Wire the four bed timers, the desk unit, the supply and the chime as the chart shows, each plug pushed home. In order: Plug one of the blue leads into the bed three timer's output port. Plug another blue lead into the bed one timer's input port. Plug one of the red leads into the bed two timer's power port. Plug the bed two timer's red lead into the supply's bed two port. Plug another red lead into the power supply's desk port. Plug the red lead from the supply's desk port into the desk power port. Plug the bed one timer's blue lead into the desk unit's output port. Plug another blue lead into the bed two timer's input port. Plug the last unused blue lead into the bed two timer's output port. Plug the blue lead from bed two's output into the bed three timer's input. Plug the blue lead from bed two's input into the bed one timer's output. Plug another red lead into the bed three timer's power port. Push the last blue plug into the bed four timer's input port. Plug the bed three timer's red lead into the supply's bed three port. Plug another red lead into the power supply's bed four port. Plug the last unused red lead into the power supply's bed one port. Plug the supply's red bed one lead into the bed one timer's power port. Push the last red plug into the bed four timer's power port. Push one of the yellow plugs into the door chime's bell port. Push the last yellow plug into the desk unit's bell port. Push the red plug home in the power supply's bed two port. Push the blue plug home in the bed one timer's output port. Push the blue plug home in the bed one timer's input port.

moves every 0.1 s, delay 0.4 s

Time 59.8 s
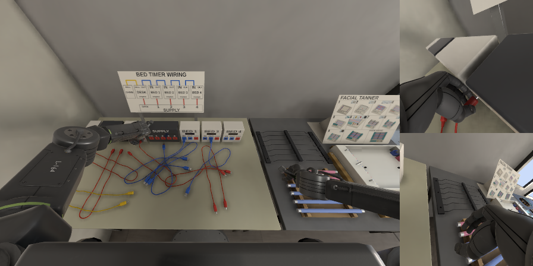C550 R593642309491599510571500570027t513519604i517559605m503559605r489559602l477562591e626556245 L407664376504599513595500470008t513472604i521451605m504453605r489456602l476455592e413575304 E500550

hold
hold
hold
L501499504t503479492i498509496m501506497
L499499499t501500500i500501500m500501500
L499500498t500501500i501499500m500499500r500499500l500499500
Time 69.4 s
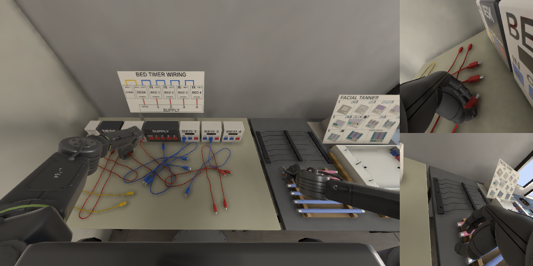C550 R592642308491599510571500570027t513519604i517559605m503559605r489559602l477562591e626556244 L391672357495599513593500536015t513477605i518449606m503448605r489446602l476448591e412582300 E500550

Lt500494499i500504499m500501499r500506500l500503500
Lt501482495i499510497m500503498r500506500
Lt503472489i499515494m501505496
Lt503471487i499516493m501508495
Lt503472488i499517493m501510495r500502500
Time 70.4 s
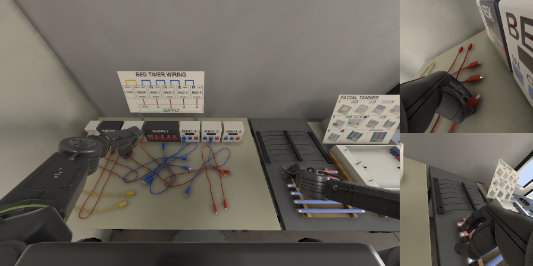C550 R592642308491599510571500570027t513519604i517559605m503559605r489559602l477562591e626556244 L391672357495599513593500536008t513473604i516451605m504453605r489458602l477456592e412582300 E500550

hold
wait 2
L499496499t501474488i502518492
L499489499
L503478499i500517493
L509467500t503470487m500511495r501504498l500502500e483472502
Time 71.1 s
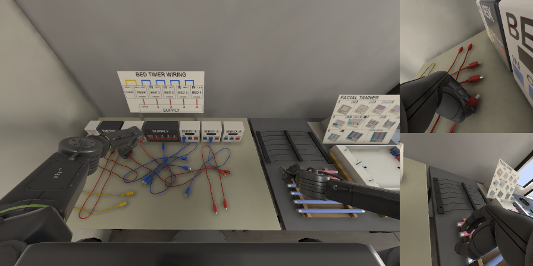C550 R592642308491599510571500570027t513519604i517559605m503559605r489559602l477562591e626556244 L391672357495599513593500536008t514473604i514451605m504454605r489459602l477457592e412582300 E500550

L522462501500502500500e486469505
L537465502500504500500i501517493e497468510
L552474503499508500500e508475512
L563485504499511500500e519486515
L569493505499515500500e525495515
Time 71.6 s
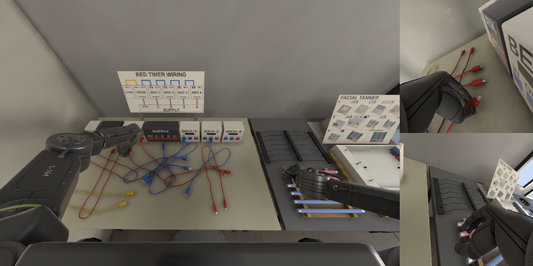C550 R593642308491599510571500570027t513519604i517559605m503559605r489559602l477562591e626556244 L393665358495599514593500536008t513473604i514452605m504453606r489459602l477458592e408578300 E500550

L571497505500519500500e527498514
L570502505500522499500e529501513
L567508504500524499500e531505511
L558513503500523499500e530509509
L544515502500519500500
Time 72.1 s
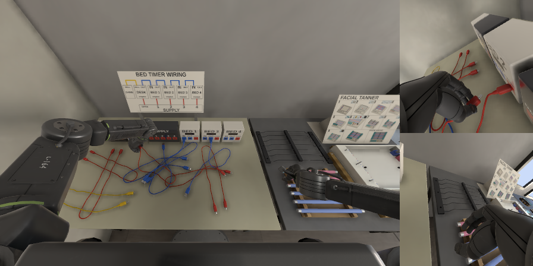C550 R592642308491599510571500570027t513519604i517559605m503559605r489559602l477562591e626556244 L414657359496599514597501523008t515473604i520452606m505453607r490461601l477459592e410569304 E500550

L528513501500513500500
L514509500
hold
hold
hold
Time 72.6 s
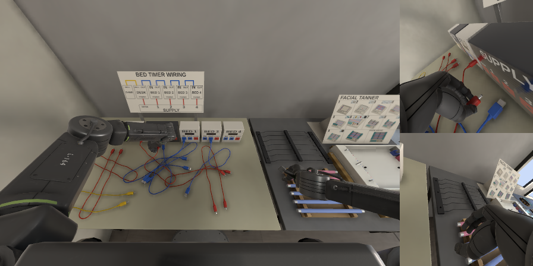C550 R592642308490599510571500570027t513519604i517559605m503559605r489559602l477562591e626556244 L438661361500599514600501494008t515473604i520452606m505453607r490461601l477459592e421571308 E500550

hold
L498500506497499500500
L498501512493498500500
L498501520491497500500
L498501523491497500500
L498500522493498500500
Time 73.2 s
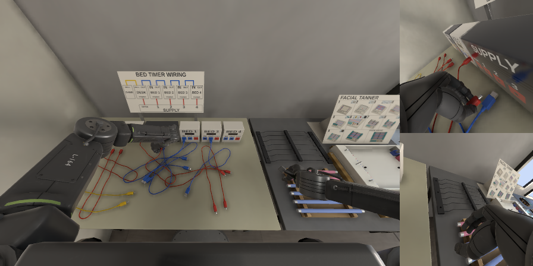C550 R592642308490599510571500570027t513519604i517559605m503559605r489559602l477562591e626556244 L440663361501599514599500490008t515473604i520452606m505453607r490461601l477459592e424573309 E500550

L498500518
L499500512498499500500
L499499509
L499499506
L499499505
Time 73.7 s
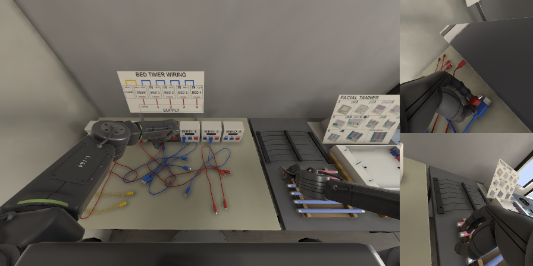C550 R592642308491599510571500570027t513519604i517559605m503559605r489559602l477562591e626556244 L440663368500600503600500493008t515473604i520452606m505453607r490461601l477459592e433577309 E500550

L499499503
hold
hold
L499499500
hold
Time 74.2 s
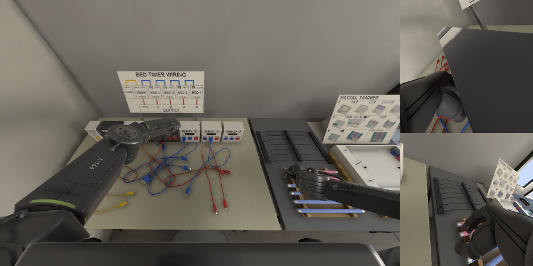C550 R592642308490599510571500570027t513519604i517559605m503559605r489559602l477562591e626556244 L440663372500600501600500494008t515473604i520452606m505453607r490461601l477459592e441580309 E500550

hold
hold
L499500500502500500500t503466483i497521491m499514494r500502499l500501500
L499500501503500500500t504462479i496523489m499515493
L499500502505500500500t504461478i497524488m500516492r501503499
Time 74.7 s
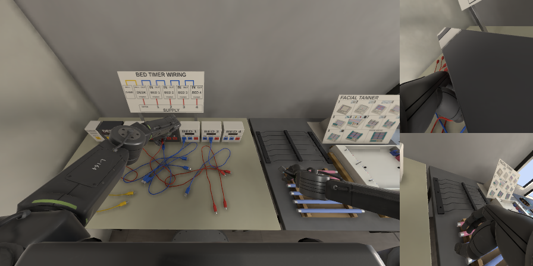C550 R592642308490599510571500570027t513519604i517559605m503559605r489559602l477562591e626556245 L440663373500600501600500494008t515473604i520452606m505453607r490461601l477459592e442581309 E500550

L498499503506500500500i498525487m501517491
L499499505t504461477
L499499508504500500500
L499499508
L499498508
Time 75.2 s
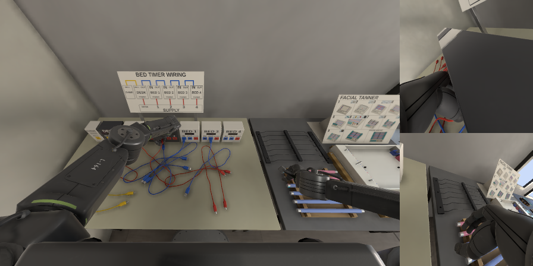C550 R592642309490599510571500570027t513519604i517559605m503559605r489559602l477562591e625556245 L440663374500600505600500494007t515472604i518452606m505453607r490461601l477460592e442581309 E500550

L499499508
hold
hold
hold
hold
